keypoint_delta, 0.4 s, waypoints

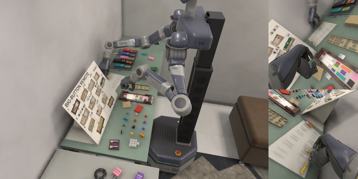R -190 887 1248, 0 100 -2, -26 -2 -97, 4, tips 18 33 107, 18 61 108, 6 44 74, -10 40 66, -21 39 60. L -16 821 996, 0 100 0, 83 0 -56, 4, tips 17 -33 106, 18 -61 108, 7 -43 74, -10 -40 66, -22 -39 59. Base. Camera 915, 2 63 77, 100 -3 0

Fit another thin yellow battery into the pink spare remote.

R502514501498500494501500503t500500500i500500500m500500499r500500500l500500500 L500500500504501498497501503t500500500i499500500m500501500r500500500l501500499 B500500500
